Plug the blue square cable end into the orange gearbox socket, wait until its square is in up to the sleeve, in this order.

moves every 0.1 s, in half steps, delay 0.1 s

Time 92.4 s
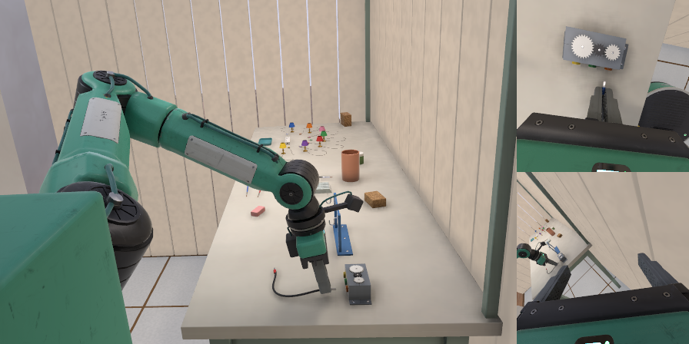C518 R559557280549536580574531441110e506614191 L524624434520598498491500400005e429531454

hold
hold
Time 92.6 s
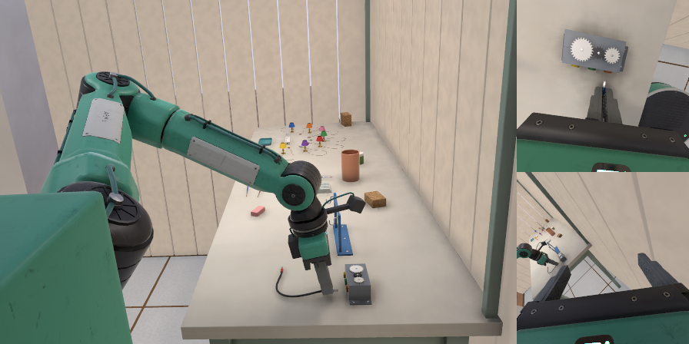C518 R559557280549536580574531441110e506614191 L525624434520598498491500400005e430532454

hold
hold
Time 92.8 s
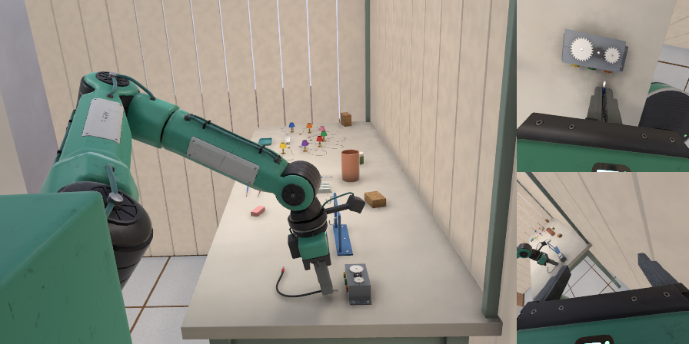C518 R559557280549536580574531441110e506614191 L525624434520598498491500400005e430532454

hold
L500496500
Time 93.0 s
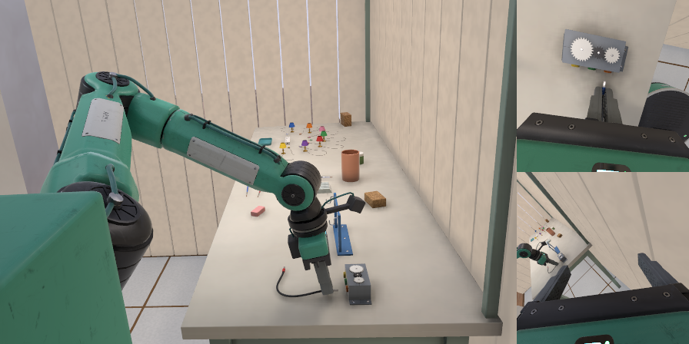C518 R559557280549536580574531441110e506614191 L525624434520598498491500400005e430532454

L504494499500502497500
L509494496
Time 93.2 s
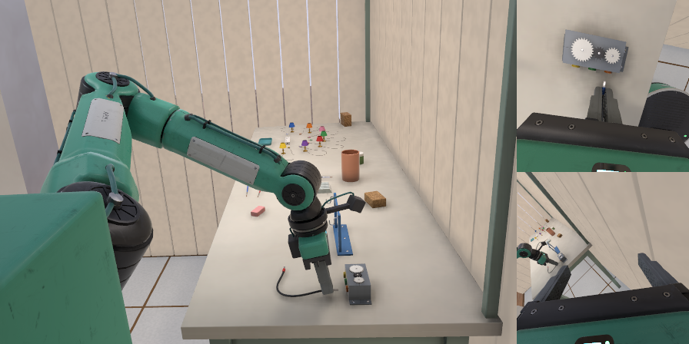C518 R559557280549536580574531441110e506614191 L525624434521598498491500400005e430532454

L511494494
L509496496
